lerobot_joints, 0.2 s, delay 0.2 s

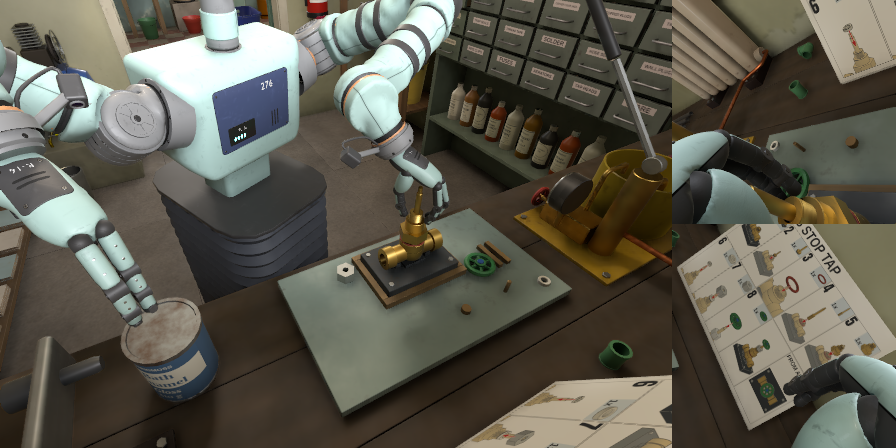R joints 40 137 -25 116 140 -58 32, 393 -407 294, 0 0 -100, 100 0 0, 81, tips 13 -10 103, 18 89 104, 3 90 105. L joints 117 34 -92 101 109 -104 147, 486 -6 156, 0 0 -100, -93 -36 0, 27, tips 13 -20 104, 20 -59 106, 6 -59 105. Torso joints 259. Base. Camera 679 -439 533, -49 58 -66, 77 63 -2
{"right_j1.pos": 39.6, "right_j2.pos": 136.9, "right_j3.pos": -25.4, "right_j4.pos": 116.3, "right_j5.pos": 139.6, "right_j6.pos": -58.0, "right_j7.pos": 31.6, "right_grip.pos": 100, "right_thumb_x.pos": 12.6, "right_thumb_y.pos": -10.3, "right_thumb_z.pos": 103.3, "right_index_x.pos": 17.8, "right_index_y.pos": 89.0, "right_index_z.pos": 104.3, "right_middle_x.pos": 3.4, "right_middle_y.pos": 89.6, "right_middle_z.pos": 105.3, "left_j1.pos": 117.0, "left_j2.pos": 33.5, "left_j3.pos": -92.4, "left_j4.pos": 101.2, "left_j5.pos": 108.7, "left_j6.pos": -103.5, "left_j7.pos": 146.5, "left_grip.pos": 33, "left_thumb_x.pos": 13.1, "left_thumb_y.pos": -19.6, "left_thumb_z.pos": 104.3, "left_index_x.pos": 20.0, "left_index_y.pos": -59.0, "left_index_z.pos": 105.5, "left_middle_x.pos": 5.9, "left_middle_y.pos": -59.0, "left_middle_z.pos": 105.4, "t1.pos": 258.8, "forward.pos": 0.0, "left.pos": 0.0, "turn_left.pos": 0.0}

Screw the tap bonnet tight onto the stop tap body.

{"right_j1.pos": 39.3, "right_j2.pos": 136.9, "right_j3.pos": -25.1, "right_j4.pos": 116.4, "right_j5.pos": 139.4, "right_j6.pos": -57.8, "right_j7.pos": 31.9, "right_grip.pos": 100, "right_thumb_x.pos": 12.6, "right_thumb_y.pos": -10.3, "right_thumb_z.pos": 103.3, "right_index_x.pos": 17.8, "right_index_y.pos": 89.0, "right_index_z.pos": 104.3, "right_middle_x.pos": 3.4, "right_middle_y.pos": 89.6, "right_middle_z.pos": 105.3, "left_j1.pos": 127.1, "left_j2.pos": 23.3, "left_j3.pos": -104.8, "left_j4.pos": 87.7, "left_j5.pos": 131.5, "left_j6.pos": -108.0, "left_j7.pos": 168.2, "left_grip.pos": 16, "left_thumb_x.pos": 13.1, "left_thumb_y.pos": -25.6, "left_thumb_z.pos": 104.3, "left_index_x.pos": 20.1, "left_index_y.pos": -49.2, "left_index_z.pos": 105.6, "left_middle_x.pos": 5.2, "left_middle_y.pos": -50.8, "left_middle_z.pos": 105.5, "t1.pos": 259.5, "forward.pos": 0.0, "left.pos": 0.1, "turn_left.pos": 0.0}
